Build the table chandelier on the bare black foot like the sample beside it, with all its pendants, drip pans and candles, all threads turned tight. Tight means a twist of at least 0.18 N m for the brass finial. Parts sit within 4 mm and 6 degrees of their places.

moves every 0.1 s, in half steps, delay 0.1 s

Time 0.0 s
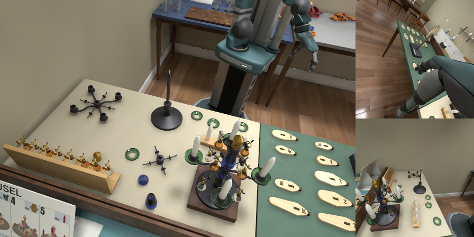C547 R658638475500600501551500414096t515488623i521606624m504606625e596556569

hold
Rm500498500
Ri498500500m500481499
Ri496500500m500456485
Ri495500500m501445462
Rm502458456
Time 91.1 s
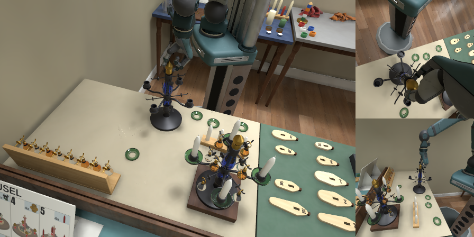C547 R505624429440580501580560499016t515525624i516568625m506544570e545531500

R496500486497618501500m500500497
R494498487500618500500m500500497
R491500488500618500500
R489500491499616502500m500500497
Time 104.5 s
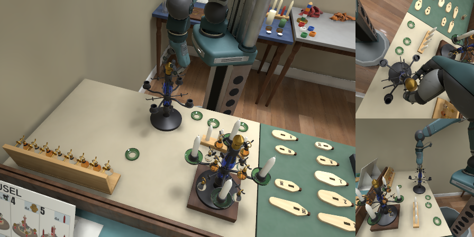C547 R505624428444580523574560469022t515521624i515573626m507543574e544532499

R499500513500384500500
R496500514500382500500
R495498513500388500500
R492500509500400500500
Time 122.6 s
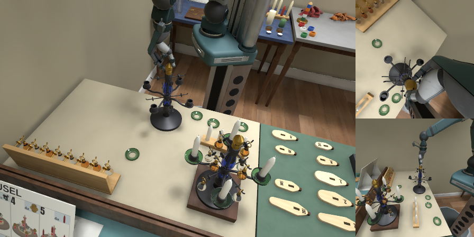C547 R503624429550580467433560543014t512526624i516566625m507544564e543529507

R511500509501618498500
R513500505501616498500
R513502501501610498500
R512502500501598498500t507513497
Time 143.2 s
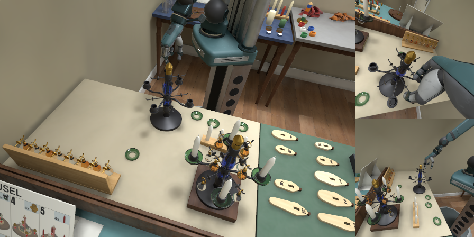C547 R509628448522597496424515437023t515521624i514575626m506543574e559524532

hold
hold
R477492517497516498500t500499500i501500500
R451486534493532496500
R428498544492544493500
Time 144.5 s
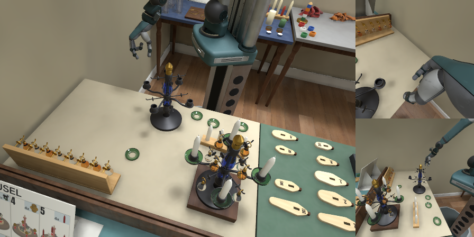C547 R471638467524591466404527505023t515520624i515573625m506543574e542526521

R406532559487550495500
R407528562485550498500
R409524563483550502500
R409522565482550503500
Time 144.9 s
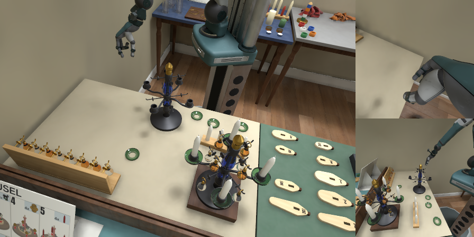C547 R452644478512586451412532536023t515520624i515573625m506543574e530530520

R409520565481550505500
R411516566479550509500
R416512565477550512500
R426508561477544512500
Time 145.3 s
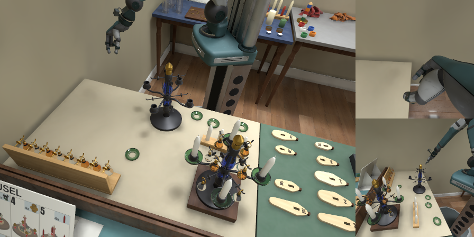C547 R433647490489578439428536559023t515520624i515573625m506543574e520534522

R438506552480536511500
R462504534488522509500
hold
R497500505
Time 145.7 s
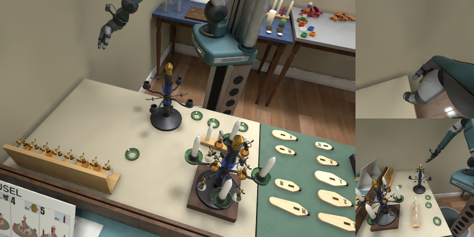C547 R422648498470569434440539569023t515520624i515573625m506543574e515536523

hold
B500500501
B500500508
B500500522
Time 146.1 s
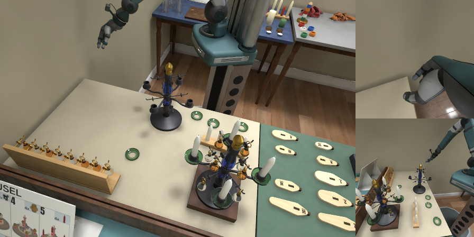C547 R422648498470569434439539569023t515520624i515573625m506543574e515536523

R501500498 B500500538
R502500497 B500500552
B500500563
R501498498 B500500571
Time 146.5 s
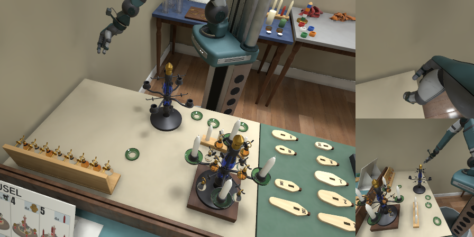C547 R427648480478569431432539562023t515520624i515573625m506543574e517536515

B500500574
B500500573
B500500569
B500500562
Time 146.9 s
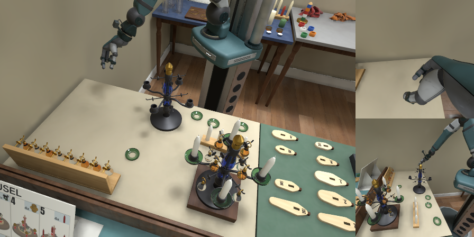C547 R442648450493569428420539546023t515520624i515573625m506543574e523536504

B500500551
B500500537
R499500502 B500500520
B502500510
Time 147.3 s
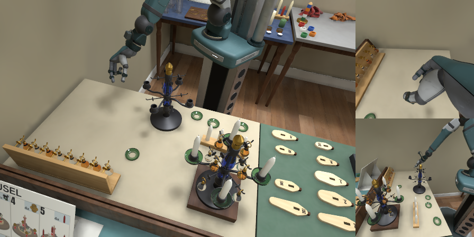C547 R455648433503569428414539534023t515520624i515573625m506543574e527536498

R499500502 B508500515
B517500531
R500502496 B526501549
B532502561
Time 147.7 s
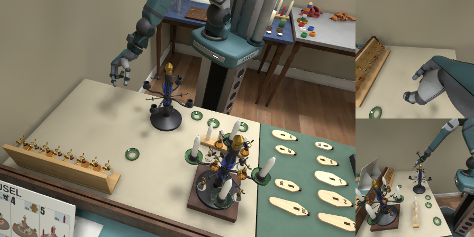C547 R458648423507569428413539529023t515520624i515573625m506543574e525536490

B535502568
B536502567
R500500500 B533502562
B528501552
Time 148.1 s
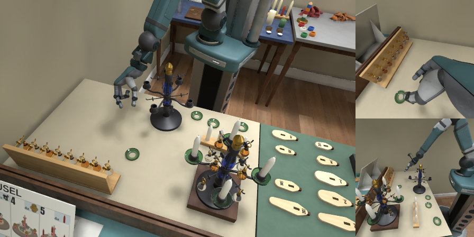C547 R471648392521569431409539512023t515520624i515573625m506543574e524536471

B519501537
R501498503500500500500 B510500519
hold
R498498503
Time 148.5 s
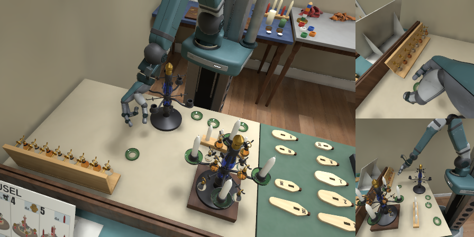C547 R480648379527569433408539503023t515520624i515573625m506543574e525536464

hold
hold
hold
hold
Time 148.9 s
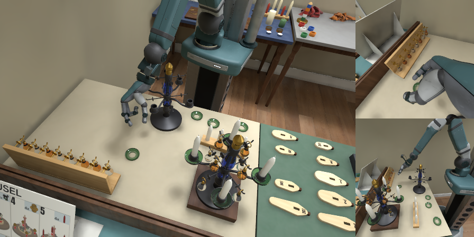C547 R479648379527569433408539503023t515520624i515573625m506543574e525536465

R477508503500510496500
R455516506499518490500
R435524509499526486500
R425528510500530484500
